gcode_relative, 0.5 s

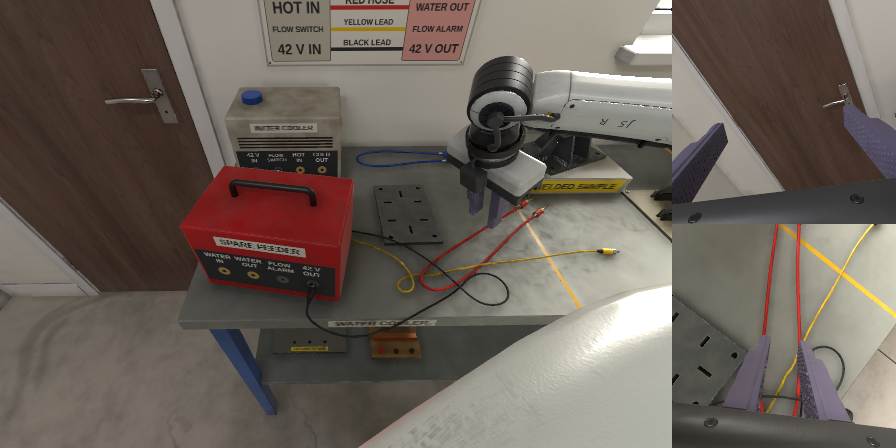R 354 -467 982, 2 -39 -92, -100 -4 0, 30. L 423 291 1395, 98 -13 -15, -17 -93 -31, 128. Base. Head -29 46. Camera 140 -39 1365, 61 -34 -72, -48 -87 0

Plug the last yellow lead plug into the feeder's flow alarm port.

T1 G91 G1 X-40.2 Y-108.6 Z-16.1 A0.2 B-0.1 C-11.0 S30.1
